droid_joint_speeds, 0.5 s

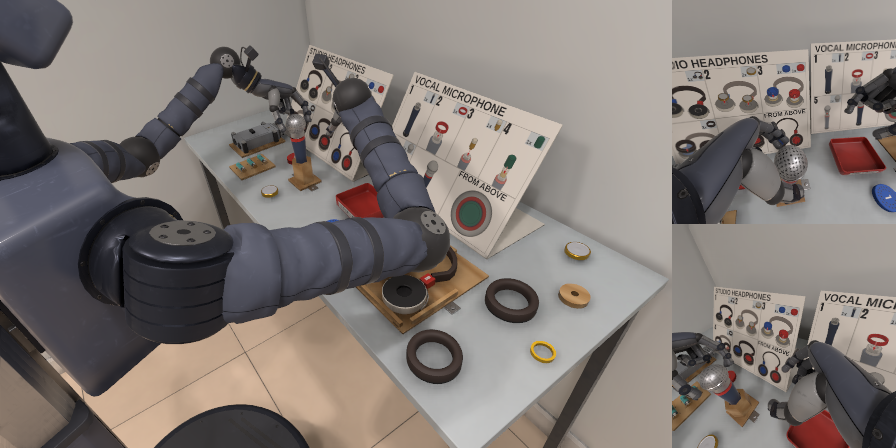R joints 67 25 -56 91 -130 61 -103, 659 4 208, 8 66 -74, 99 -12 0, 29, tips 15 16 124, 15 78 126, 6 44 74, -10 40 66, -22 39 60. L joints 58 25 -25 72 65 -81 21, 675 160 182, -16 -54 -83, -98 21 6, 63, tips 16 -4 124, 24 -83 126, 6 -81 126, -10 -42 58, -22 -41 53. Torso joints 643. Base. Camera -62 -545 637, 60 50 -62, 58 -81 -9

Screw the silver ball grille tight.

[0.00, 0.00, 0.00, 0.00, 0.00, 0.00, 0.00, 0.69, 0.000, 0.000, 0.000, 0.000, 0.000, 0.000, 0.000, 0.000, 0.000, 0.000, 0.000, 0.000, 0.000, 0.000, 0.000, 0.48, -0.23, -0.46, -0.42, -0.42, -0.53, 0.33, 0.33, -0.002, -0.006, 0.000, 0.000, 0.004, -0.001, 0.000, 0.000, 0.000, 0.000, 0.001, 0.010, 0.000, 0.002, 0.006, 0.000, 0.000, 0.000, 0.000]
